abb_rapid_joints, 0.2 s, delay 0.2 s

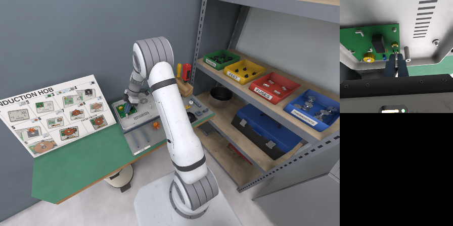R joints -2 39 96 37 55 60, 610 135 49, -8 50 -86, -99 -15 1, 5. Torso joints 419. Base. Camera -5 118 648, 60 -27 -75, -41 -91 0
MoveAbsJ [-2.4,38.8,96.3,37.4,55.3,59.6], vmax, fine, tool0;
g_MoveTo 5.0;
Set_torso [419.0];
Set_base [0.0,0.0,0.0];

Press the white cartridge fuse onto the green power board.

MoveAbsJ [-2.2,39.5,96.4,37.8,54.6,59.2], vmax, fine, tool0;
g_MoveTo 0.0;
Set_base [0.1,0.0,0.0];
